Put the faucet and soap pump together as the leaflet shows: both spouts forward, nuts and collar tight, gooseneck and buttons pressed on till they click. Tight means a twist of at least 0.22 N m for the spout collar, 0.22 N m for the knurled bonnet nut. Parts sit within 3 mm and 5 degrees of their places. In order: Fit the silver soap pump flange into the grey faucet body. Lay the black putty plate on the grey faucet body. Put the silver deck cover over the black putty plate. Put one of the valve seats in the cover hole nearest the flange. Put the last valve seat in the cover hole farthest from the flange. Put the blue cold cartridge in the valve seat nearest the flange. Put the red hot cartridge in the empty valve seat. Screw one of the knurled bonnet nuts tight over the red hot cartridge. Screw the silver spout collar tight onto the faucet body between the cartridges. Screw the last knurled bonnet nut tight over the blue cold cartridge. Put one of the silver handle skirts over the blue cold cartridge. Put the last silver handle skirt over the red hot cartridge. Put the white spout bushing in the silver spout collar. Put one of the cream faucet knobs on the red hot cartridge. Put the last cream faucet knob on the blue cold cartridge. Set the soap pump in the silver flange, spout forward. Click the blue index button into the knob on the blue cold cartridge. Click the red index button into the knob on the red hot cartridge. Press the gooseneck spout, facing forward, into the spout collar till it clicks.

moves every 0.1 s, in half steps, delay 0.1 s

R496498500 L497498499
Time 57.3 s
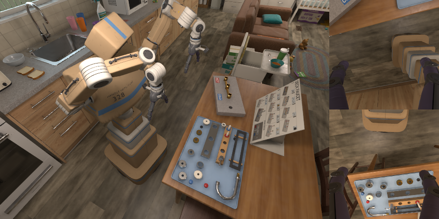C549 R486659389500600500558500581126t500426646i500574647e433585368 L536643466500600500441500419126t500575646i500426647e502576509

R496494500 L496494500
R497486499e495484507 L496484500e501488497
R496474500e495470507 L496472500e502476499
R496462500e498462505 L496462500e504466498
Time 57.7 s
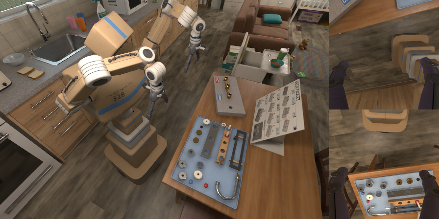C549 R486657389500600500558500581126t500426646i500574647e433584369 L536641466500600500441500419126t500575646i500426647e502575509

R496456500e499460507 L496456500e501460497
R497448499e498458510 L497448499e497456493
R497444499e498456510 L497444499e496454491
R496452500e501460506 L497452499499500498500e500458496
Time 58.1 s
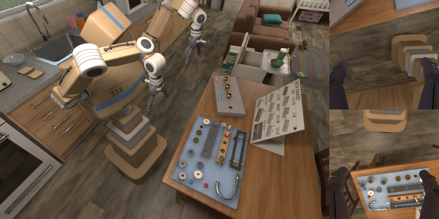C549 R486647389500600500558500581126t500426646i500574647e431574370 L536631466500600500441500419126t500575646i500426647e501566508

R496458500e500462504 L496456500e501460497
R497458499e500462504 L496458500e503462496
R497460499e502464504 L497460499e503462496
R496460500e502464504 L497458499e503460496
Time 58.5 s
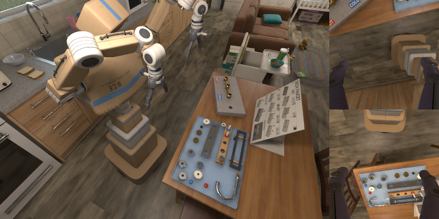C549 R486637389500600500558500581126t500426646i500574647e431565371 L536621466501600499441500419126t500575646i500426647e500557508

R496458500e502462504 L496456500e503460496
R496456500e502460504 L496456500e503460496
R497458499e502462504 L496458500e503460496
R497458499e502462504 L496458500e503460496
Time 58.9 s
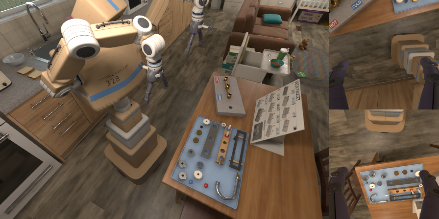C549 R486628389500600500558500581126t500426646i500574647e431556371 L536613466501600499441500419126t500575646i500426647e500548509

R496456500e502462504 L496456500e501460497
R496458500e502464504 L496456500e501460497
R497458499e504462503 L496454500e501458497
R497458499e504460503 L496454500e502458499
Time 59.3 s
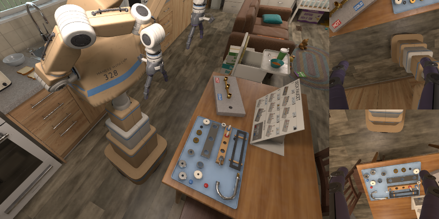C549 R486619389500600500558500581126t500426646i500574647e431547372 L536603466501600499441500419126t500575646i500426647e500539509

R496462500e504462500 L496458500e504460503
R496470500e505468496 L496468500e507468505
R496482500e504482498 L496480500e505482502
Le502494499
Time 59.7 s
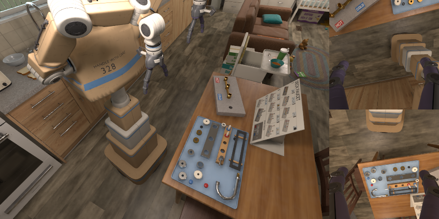C549 R486612389500600500558500581126t500426646i500574647e431538371 L536596466501600499441500419126t500575646i500426647e501530509

R495496498
L496496500499500498500
hold
hold
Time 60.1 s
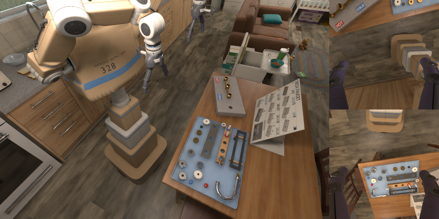C549 R486612389500600500558500581126t500426646i500574647e431538371 L536596466501600499441500419126t500575646i500426647e501529510

L497496499
L499496503
L503496510497500499500
L507496519492502497500e494504525
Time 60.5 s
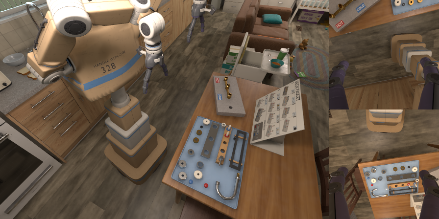C549 R486612389500600500558500581126t500426646i500574647e431537371 L536596467501600498441499419126t500575646i500426647e501529510

L511498528488504497500e489506537
L514498533485504496500e489510545
L518502538482506495500e489518556
L517508540480508494500e487526566
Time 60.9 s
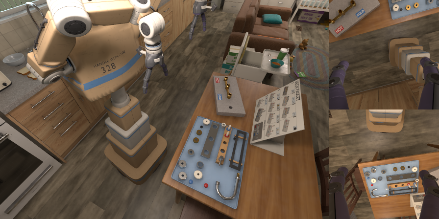C549 R486612389500600500558500581126t500426646i500574647e431538371 L540596473503599488439493421126t500575646i500426647e498531519

L515516540475508494500e485536574
L513524536471508494500e484548577
L509536531469504495500e486560578
L506546526469498500500e493568572
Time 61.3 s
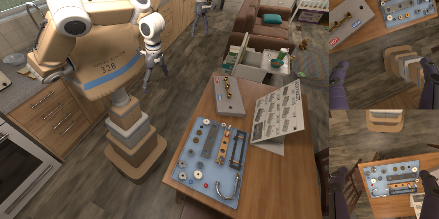C549 R486612389500600500558500581126t500426646i500574647e431538371 L544601481505594467434479428126t500575646i500426647e495539535

L504556518469488509500e500578564
L500570509471474518500e506588555
L492584502478462528500
L486590494484456536500
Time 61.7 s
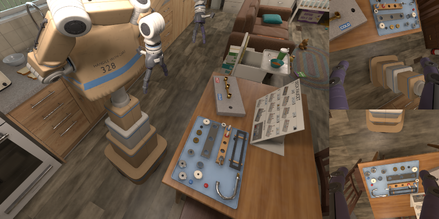C549 R486612389500600500558500581126t500426646i500574647e431538371 L545615484503585447448456427126t500575646i500426647e494557550

L476596478490456545500e529590515
L467598463497460548500e543592497
L460596448503466547500e550586485
L454588438510472544500e559574469
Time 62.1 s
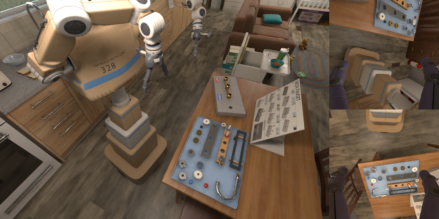C549 R486612389500600500558500581126t500426646i500574647e431538370 L540637478492580441491440420126t500575646i500426647e500576554

L451576435516478539500
L449566436522482532500e558546450
L451556444527486525500e559528443
L459546456530488517500e554508438
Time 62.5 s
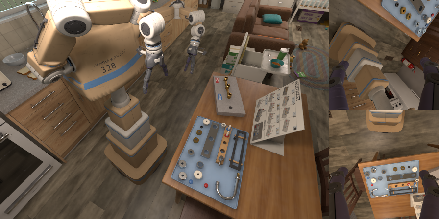C549 R486612389500600500558500581126t500426646i500574647e431537370 L530654464478584449519453414126t500575646i500426647e512590545

L467538469533488508500e554496436
L479530484534490501500e543488437
L488524494533490495500e536478441
L497516504532488489500e528472444
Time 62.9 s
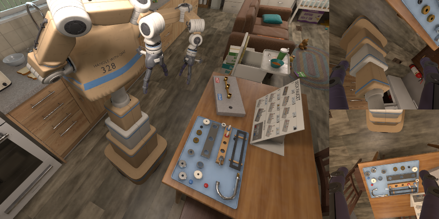C549 R486612389500600500558500581126t500426646i500574647e431537371 L524663459477592469528476407126t500575646i500426647e523590532

L507510510531488485500e526466448
L514504515528490484500e520462455
L518500518523490484500e513464458
L518496518519490484500e508472471
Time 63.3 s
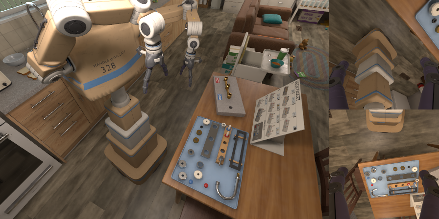C549 R486612389500600500558500581126t500426646i500574647e431537371 L527666462489599489535494407126t500575646i500426647e529582521

L516494515515492486500e507474472
L512494512512494488500e505480478
L509494509507496492500e502486486
L503494505505498496500
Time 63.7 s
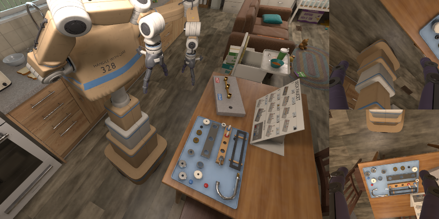C549 R486612389500600500558500581126t500426646i500574647e431537371 L532665465499600499540499409126t500575646i500426647e530577515

L498496501
hold
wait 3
L496496500
L493494499
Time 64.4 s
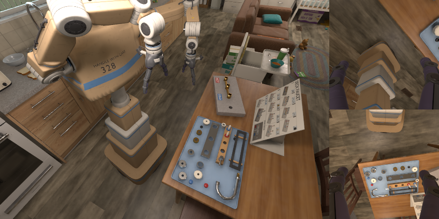C549 R486612389500600500558500581126t500426646i500574647e431537371 L532665466500600500541500409126t500575646i500426647e530576514

hold
hold
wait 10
B502501496
B508504487
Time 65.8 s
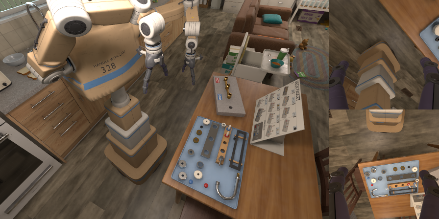C549 R486612389500600500558500581126t500426646i500574647e431537371 L532665466500600500541500409126t500575646i500426647e530576514

B515508476
B522511465
B528514456
B533517447
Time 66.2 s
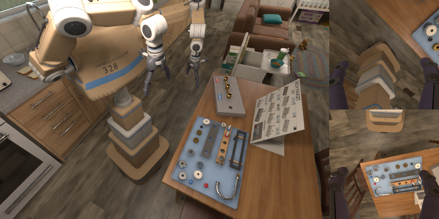C549 R489612383500600500564500577126t500426646i500574647e433538369 L540665457500600500534500406126t500575646i500426647e542576505

B537518441
B541519435
B542520433
B543520433
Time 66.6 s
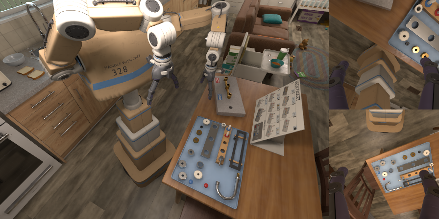C549 R496612367500600500576500564126t500426646i500574647e438537363 L559665431500600500517500402126t500575646i500426647e569576478

B542520434
B540519437
B535517445
B531515451
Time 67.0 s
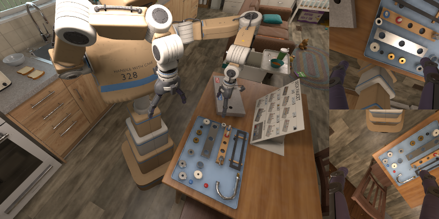C549 R500612348500600500588500548126t500426646i500574647e441537356 L574665398500600500497500400126t500575646i500426647e593576443

B525512461
B518510471
B511506482
B505502492
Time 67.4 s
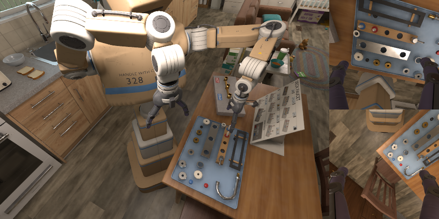C549 R500612336500600500593500537126t500426646i500574647e443537351 L579665376500600500485500401126t500575646i500426647e604575418

hold
hold
hold
hold
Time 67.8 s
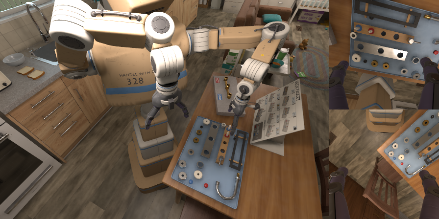C549 R499612335500600500594500535126t500426646i500574647e443537350 L580664374500600500483500401126t500575646i500426647e605576415

R451506490 L488522497500498500500t500493500i500507500
R403512483 L472544493500496500500t500488500i500512500
R385512478 L450556484499494498500t500489500i500512500
R385512478 L433560477499490498500t500491500i500511500
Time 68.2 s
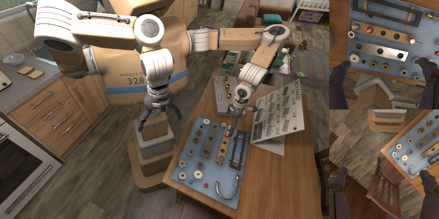C549 R490613333500600500593500535126t500426646i500574647e433536343 L578670373500600501485501401118t500568646i500433647e605578412

R390514480e406498470 L428560475498486501500t500493500i500511500
R391514482 L423556475498486501500t500495500i500511500
R392512483 L423552475498486501500t500495500i500511500
R390514480 L419552475498486501500t500494500i500511500
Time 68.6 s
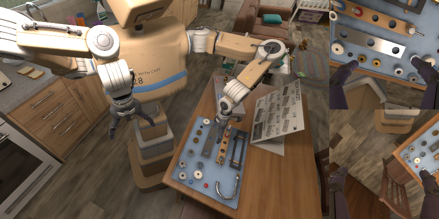C549 R466617327501600500593500536126t500426646i500574647e410536335 L562684367500600501494501400094t500557646i500447647e597586396

R389514478 L418550473498488501500t500492500i500511500
R388514479e407518505 L418554473497488499500t500492500i500511500e432544437
R390512480e414510519 L423556473497488499500t500492500i500510500
R390512480e417510527 L429558477498488501500t500492500i500505500
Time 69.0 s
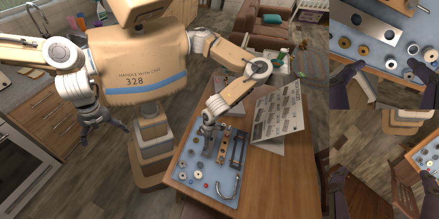C549 R442620322501600500593499536126t500426646i500574647e388540334 L545696361500600501504501400073t500549646i500459647e584597381

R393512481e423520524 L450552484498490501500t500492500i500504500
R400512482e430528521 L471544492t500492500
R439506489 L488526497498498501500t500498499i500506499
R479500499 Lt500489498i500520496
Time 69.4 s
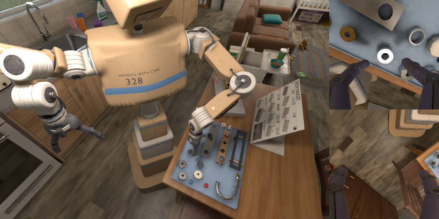C549 R419624317501600500593499536126t500426646i500574647e369545340 L533708357500600501511501401057t500539646i500465647e573606375

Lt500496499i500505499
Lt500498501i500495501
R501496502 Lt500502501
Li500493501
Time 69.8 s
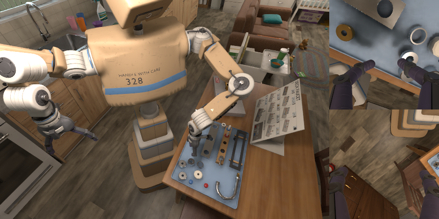C549 R416624317500600500593500536126t500426646i500574647e367545340 L533709357500600500511500401043t500533645i500474646e572607375

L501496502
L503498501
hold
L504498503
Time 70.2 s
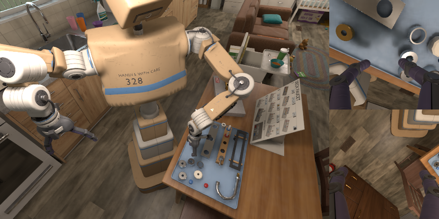C549 R416624317500600500594500535126t500426646i500574647e368545340 L533709356500600500511500401050t500534646i500467647e572607375

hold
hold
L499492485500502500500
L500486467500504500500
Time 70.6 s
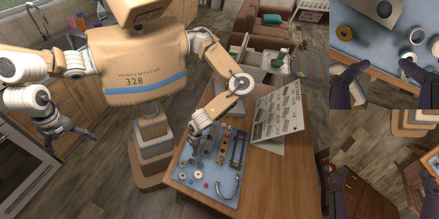C549 R416624317500600500594500535126t500426646i500574647e368545340 L533709356500600500511500401051t500534646i500467647e573607375

L496484451500508500500
L497488444500508500500
L498502454500506500500
L499514474499504498500
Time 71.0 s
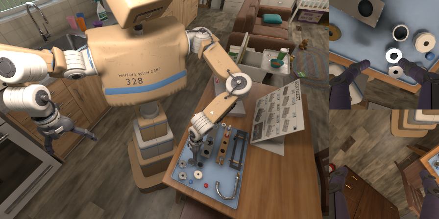C549 R416624317500600500594500535126t500426646i500574647e368545340 L533707346500600500507500400051t500534646i500467647e568605372

L500510491
hold
L502498504498500501500
hold
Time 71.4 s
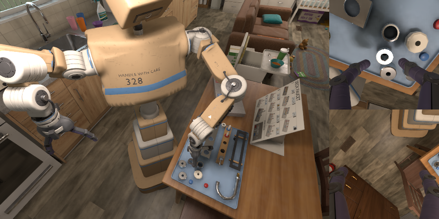C549 R416624317500600500594500535126t500426646i500574647e368545340 L532709342501600501505501400051t500534646i500467647e564606370

hold
L498514501
L496532500
L496538502
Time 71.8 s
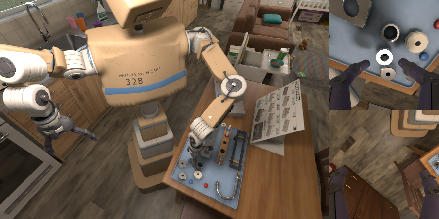C549 R416624317500600500594500535126t500426646i500574647e368545340 L532711342500600500505500400051t500534646i500467647e564607371

L501534502
L502520504
hold
hold
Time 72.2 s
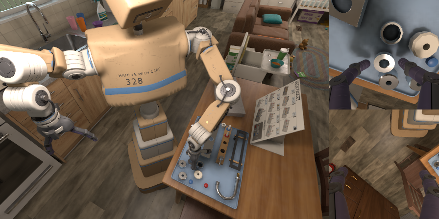C549 R416624317500600500594500535126t500426646i500574647e368545340 L532718342500600500505500400051t500534646i500467647e561612371

Lt500494500i500506500
Lt500498500i500503500
Lt500492498i500512497
Lt500495500i500505500
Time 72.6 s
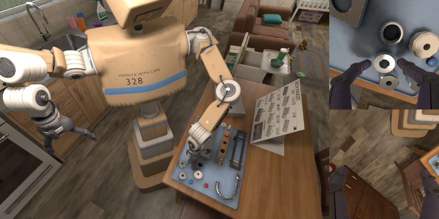C549 R416624317500600500594500535126t500426646i500574647e368545340 L532718342500600500505500400044t500531646i500470647e561612371

Li500504500
Lt500499500i500502500
Lt500492498i500514496
Lt500485495i500523492
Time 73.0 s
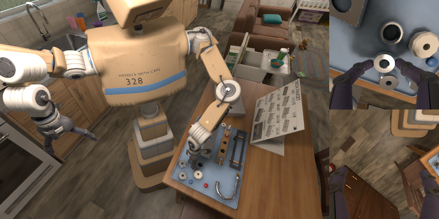C549 R416624317500600500594500535126t500426646i500574647e368545340 L532718342500600500505500400036t500527646i500474646e561612371

Lt500483494i500525490
Lt500481493i500526490
Lt500481494
hold
